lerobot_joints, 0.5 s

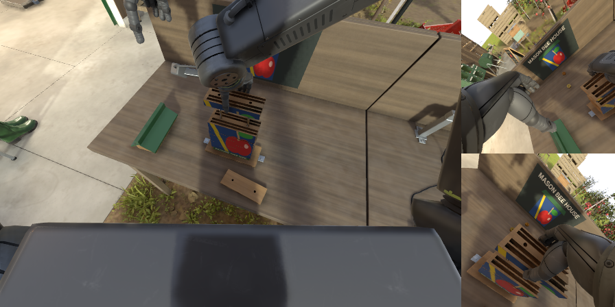R joints 132 8 -119 116 86 -72 121, 450 5 248, 1 0 -100, 95 -30 1, 52, tips 12 5 105, 18 70 105, 3 70 105, -10 70 102, -23 70 92. L joints 141 49 -114 112 102 -65 40, 483 153 401, 0 0 -100, -93 36 0, 73, tips 13 4 104, 18 -82 106, 4 -82 106, -10 -82 102, -23 -82 88. Torso joints 715. Base. Camera 118 3 566, 48 0 -88, 1 -100 0
{"right_j1.pos": 131.8, "right_j2.pos": 8.2, "right_j3.pos": -119.5, "right_j4.pos": 116.0, "right_j5.pos": 85.5, "right_j6.pos": -72.0, "right_j7.pos": 121.2, "right_grip.pos": 65, "right_thumb_x.pos": 12.4, "right_thumb_y.pos": 5.5, "right_thumb_z.pos": 104.6, "right_index_x.pos": 17.7, "right_index_y.pos": 70.2, "right_index_z.pos": 105.2, "right_middle_x.pos": 3.1, "right_middle_y.pos": 70.4, "right_middle_z.pos": 105.0, "right_ring_x.pos": -10.2, "right_ring_y.pos": 70.3, "right_ring_z.pos": 101.9, "right_little_x.pos": -23.1, "right_little_y.pos": 69.8, "right_little_z.pos": 91.5, "left_j1.pos": 141.4, "left_j2.pos": 49.4, "left_j3.pos": -114.0, "left_j4.pos": 111.8, "left_j5.pos": 102.5, "left_j6.pos": -65.0, "left_j7.pos": 39.9, "left_grip.pos": 91, "left_thumb_x.pos": 12.9, "left_thumb_y.pos": 3.8, "left_thumb_z.pos": 104.5, "left_index_x.pos": 18.1, "left_index_y.pos": -82.2, "left_index_z.pos": 105.7, "left_middle_x.pos": 3.6, "left_middle_y.pos": -81.9, "left_middle_z.pos": 105.5, "left_ring_x.pos": -10.4, "left_ring_y.pos": -82.2, "left_ring_z.pos": 102.4, "left_little_x.pos": -23.0, "left_little_y.pos": -82.5, "left_little_z.pos": 88.5, "t1.pos": 715.0, "forward.pos": 0.0, "left.pos": 0.0, "turn_left.pos": 0.0}

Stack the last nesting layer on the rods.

{"right_j1.pos": 132.1, "right_j2.pos": 7.7, "right_j3.pos": -119.5, "right_j4.pos": 115.9, "right_j5.pos": 86.6, "right_j6.pos": -72.0, "right_j7.pos": 121.8, "right_grip.pos": 46, "right_thumb_x.pos": 13.4, "right_thumb_y.pos": 37.5, "right_thumb_z.pos": 98.7, "right_index_x.pos": 16.7, "right_index_y.pos": 54.2, "right_index_z.pos": 103.2, "right_middle_x.pos": 3.3, "right_middle_y.pos": 61.1, "right_middle_z.pos": 103.3, "right_ring_x.pos": -10.6, "right_ring_y.pos": 66.4, "right_ring_z.pos": 102.3, "right_little_x.pos": -23.0, "right_little_y.pos": 68.0, "right_little_z.pos": 91.8, "left_j1.pos": 141.2, "left_j2.pos": 49.5, "left_j3.pos": -113.8, "left_j4.pos": 111.6, "left_j5.pos": 102.8, "left_j6.pos": -65.0, "left_j7.pos": 39.2, "left_grip.pos": 91, "left_thumb_x.pos": 12.9, "left_thumb_y.pos": 4.5, "left_thumb_z.pos": 104.4, "left_index_x.pos": 18.1, "left_index_y.pos": -82.3, "left_index_z.pos": 105.7, "left_middle_x.pos": 3.6, "left_middle_y.pos": -82.0, "left_middle_z.pos": 105.5, "left_ring_x.pos": -10.3, "left_ring_y.pos": -82.2, "left_ring_z.pos": 102.4, "left_little_x.pos": -23.1, "left_little_y.pos": -82.5, "left_little_z.pos": 88.4, "t1.pos": 714.7, "forward.pos": 0.0, "left.pos": 0.2, "turn_left.pos": 0.0}
